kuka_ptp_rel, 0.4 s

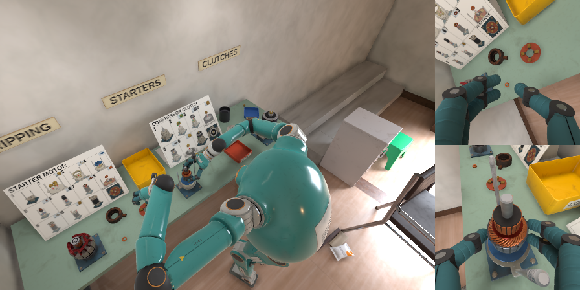R joints 70 39 -56 123 -139 62 -58, 445 83 118, 39 65 -65, 87 -50 3, 53, tips 0 -35 145, 12 35 147, -12 34 147. L joints 87 108 -58 139 -106 74 -79, 444 353 241, 55 16 -82, -61 -59 -52, 19, tips 0 19 145, 12 -17 146, -12 -17 146. Torso joints 436. Base. Camera -79 554 1087, 39 -56 -73, -82 -58 0

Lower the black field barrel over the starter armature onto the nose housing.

R: PTP_REL {A1 0.85, A2 0.02, A3 0.57, A4 0.52, A5 0.69, A6 1.03, A7 0.61}
R: GRIP(56.0)
R: SET_thumb({thumb_x 0.0, thumb_y -1.2, thumb_z -0.1})
